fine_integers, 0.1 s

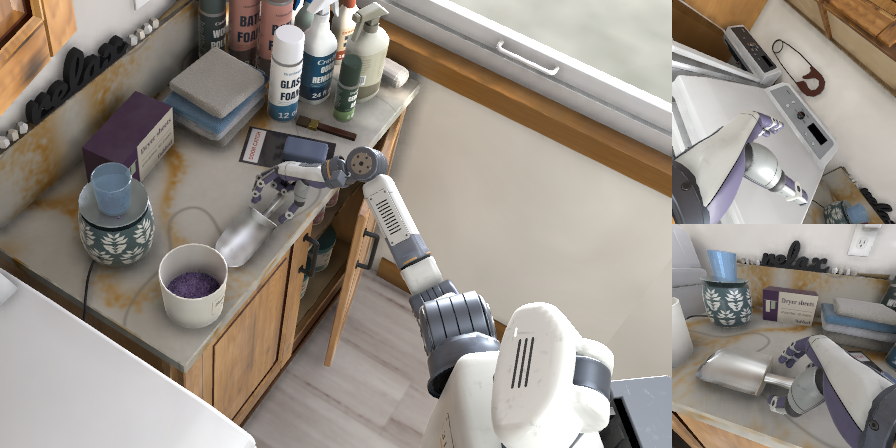R 275 -710 32, 53 28 -80, 71 -66 24, 52, tips 14 13 125, 24 80 126, 7 80 125, -10 40 66, -21 39 59. L 483 -6 353, 35 -91 -19, -93 -37 5, 96, tips 15 12 123, 21 -106 124, 4 -106 125, -13 -107 122, -28 -104 102. Base. Camera 479 359 1387, -19 -59 -79, -98 16 12
27495,-70981,3157,-26699,-12792,-9772,5221,1448,1298,12464,2374,8000,12568,672,8038,12515,-970,4024,6573,-2141,3881,5941,48253,-647,35344,16615,-10810,13202,9600,1501,1195,12310,2112,-10563,12425,397,-10617,12531,-1257,-10691,12153,-2812,-10438,10222,0,0,0

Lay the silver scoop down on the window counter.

27211,-71183,3766,-26702,-12795,-9770,5262,1456,1309,12466,2370,8012,12567,664,8113,12510,-980,4026,6496,-2119,3884,5952,48252,-642,35350,16613,-10813,13202,9600,1501,1195,12309,2112,-10563,12425,397,-10616,12531,-1257,-10692,12153,-2812,-10438,10222,14,6,-3
